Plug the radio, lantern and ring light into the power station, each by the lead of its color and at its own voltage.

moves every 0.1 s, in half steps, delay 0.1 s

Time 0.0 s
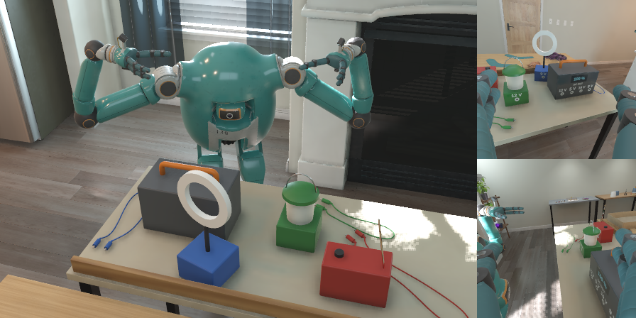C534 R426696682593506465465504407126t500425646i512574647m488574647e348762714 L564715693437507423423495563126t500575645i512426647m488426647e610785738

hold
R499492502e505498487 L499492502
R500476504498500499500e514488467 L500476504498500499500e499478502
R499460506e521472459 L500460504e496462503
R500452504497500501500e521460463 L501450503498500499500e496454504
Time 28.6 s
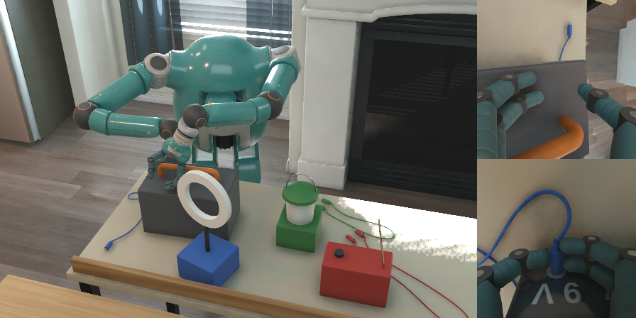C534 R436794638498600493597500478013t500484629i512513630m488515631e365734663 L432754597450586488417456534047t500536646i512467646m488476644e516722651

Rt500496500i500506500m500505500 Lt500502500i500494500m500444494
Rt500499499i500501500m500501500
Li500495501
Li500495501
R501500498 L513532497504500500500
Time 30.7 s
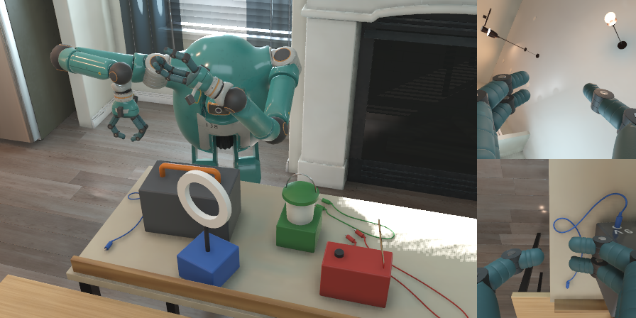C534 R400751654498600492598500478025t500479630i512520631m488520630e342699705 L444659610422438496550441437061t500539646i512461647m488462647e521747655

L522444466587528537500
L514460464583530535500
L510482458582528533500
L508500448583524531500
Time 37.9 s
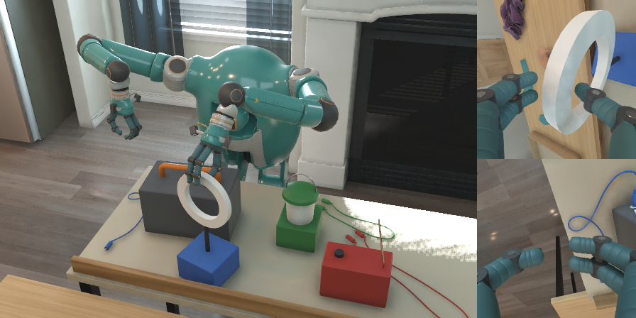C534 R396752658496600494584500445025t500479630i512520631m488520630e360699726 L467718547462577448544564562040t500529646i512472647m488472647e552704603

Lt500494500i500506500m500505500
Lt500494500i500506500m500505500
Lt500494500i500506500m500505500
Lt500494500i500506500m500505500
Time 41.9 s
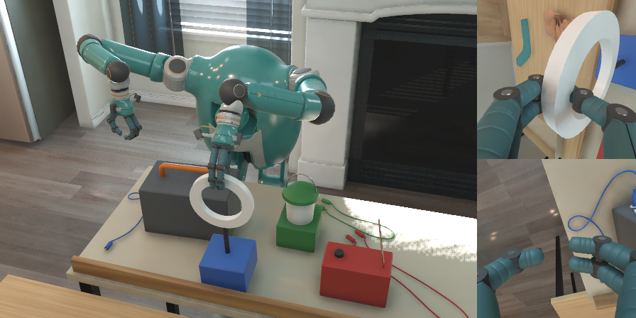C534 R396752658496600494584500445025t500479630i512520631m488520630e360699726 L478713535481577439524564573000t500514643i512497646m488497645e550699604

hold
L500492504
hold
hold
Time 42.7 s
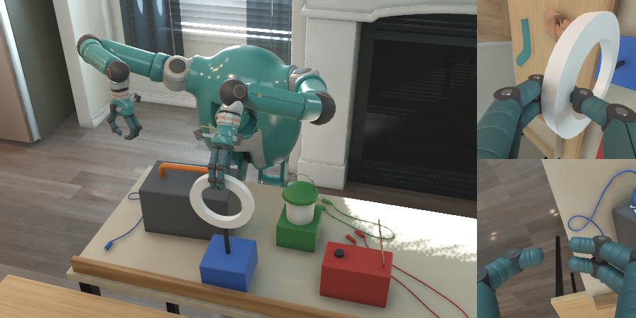C534 R396752658496600494584500445025t500479630i512520631m488520630e360699726 L479713535481576438523565573000t500514643i512497646m488497645e550699604

hold
hold
hold
L503496504503508499500
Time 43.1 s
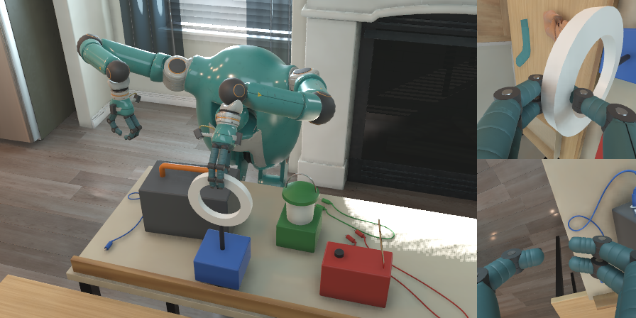C534 R396752658496600494584500445025t500479630i512520631m488520630e360699726 L478713535481577439523564573000t500514643i512497646m488497645e550699604

L503502504503516499500
L503508504503516499500
L502508505501510498500
L501508507
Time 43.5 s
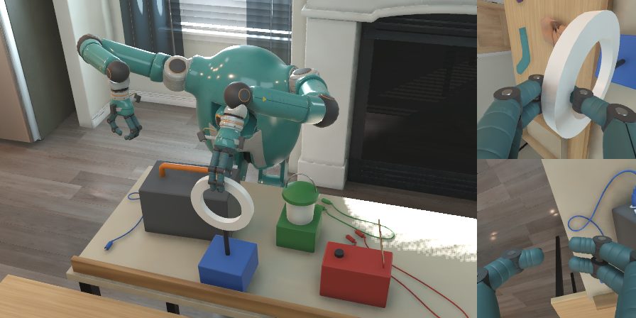C534 R396752658496600494584500445025t500479630i512520631m488520630e360699726 L479715535475577441530564571000t500514643i512497646m488497645e553701603

L501508507503502499500
L500504504
L503502504
hold
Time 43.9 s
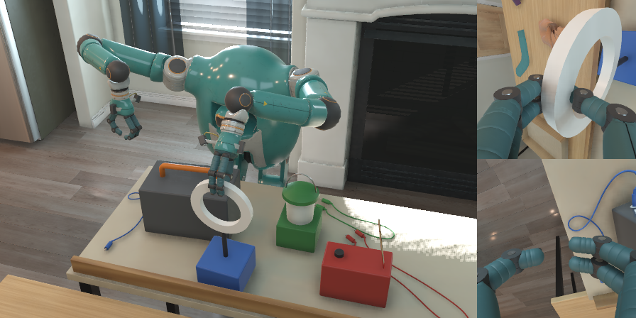C534 R396752658496600494584500445025t500479630i512520631m488520630e360699726 L478718535474577441531564570000t500514643i512498646m488497645e554703603

L503498504
hold
hold
L500504500500500500500t500487494i500513493m500510495
Lt500501500i500500501m500500501
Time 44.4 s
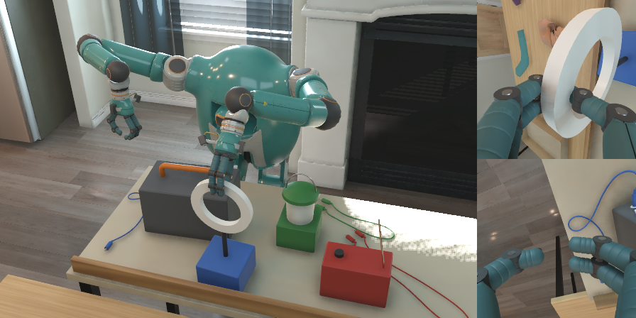C534 R396752658496600494584500445025t500479630i512520631m488520630e360699726 L478719536474577441531564570000t500513643i512498645m488497645e554703603

Lt500503501i500498501m500498501
Lt500505501i500494501m500494501
L503500499t500504500i500494500m500494500
Lt500508500i500486500m500486500
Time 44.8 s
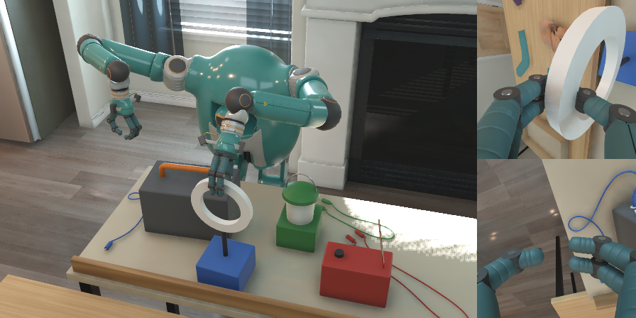C534 R396752659496600494584500445025t500479630i512520631m488520630e360699726 L478719536474576441530565570005t500518644i512497646m488496645e555704603

Lt500519501i500475501m500477501
Lt500530501i500472502m500471502
Lt500530500i500476501m500476502
Lt500520499i500485500m500485501
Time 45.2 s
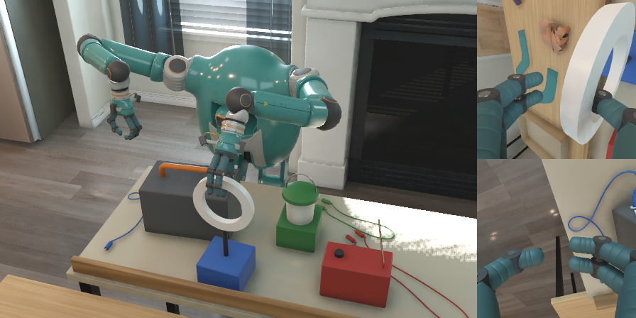C534 R396752658496600494584500445025t500479630i512520631m488520630e360699726 L479719536474576441530565570051t500541645i512473647m488472646e555703603

Lt500501500
Lt500489501
Lt500486501
hold
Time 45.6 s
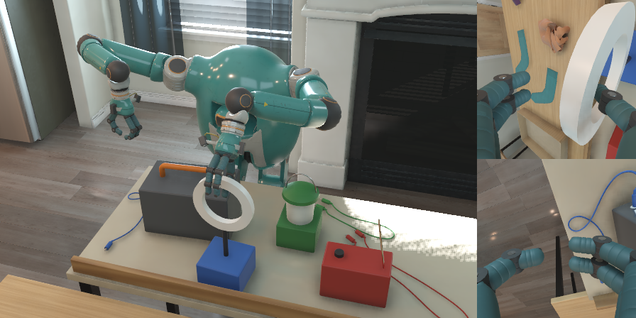C534 R396752658496600494584500445025t500479630i512520631m488520630e360699726 L479719536474577441531564570067t500547645i512462647m488462647e554703603

Lt500495500
hold
R495506484500498500500 L502494505
R484520456500496500500 L505484512
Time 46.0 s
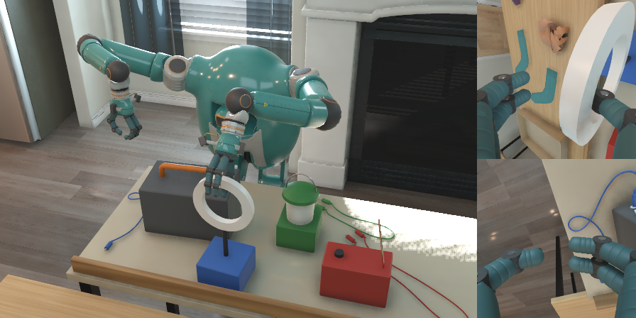C534 R396752658496600494584500445025t500479630i512520631m488520630e360699726 L479719536474577441531564570060t500540645i512462647m488462647e554704603

R475534429500494500500 L509474518
R468542412499492502500 L512466524
R464546403496490504500 L519464534e525476508
R464548399490490506500 L529466544
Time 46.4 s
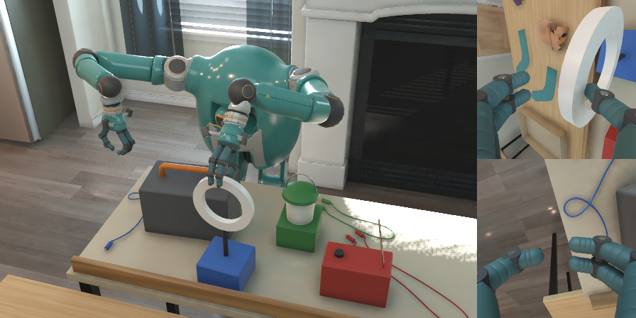C534 R390759642496600493586500450025t500479630i512520631m488520630e357707714 L481713540474577441531564570061t500540645i512462647m488462647e557701604

R465548397485490508500 L545478552
R464548394481488511500e508538444 L561494560
R464550394483488512500e511536447 L577510566
R466546393483490512500 L586522568
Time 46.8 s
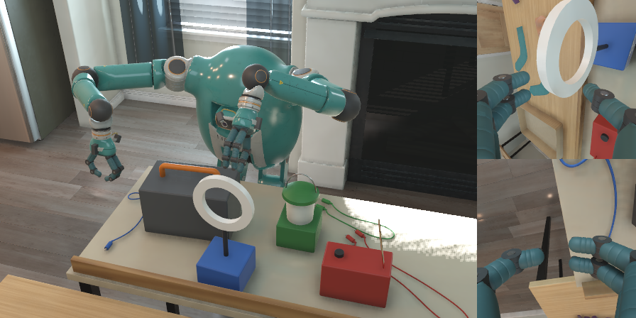C534 R382770619492598483590500457025t500479630i512520631m488520630e358718700 L492710552474576441531565570060t500540645i512462647m488462647e568699606

R477544394487490507500 L592532571
R492538393497488501500 L594534572
R508530396508490497500 L590530570
R522524408517492493500 L582528564503500499500
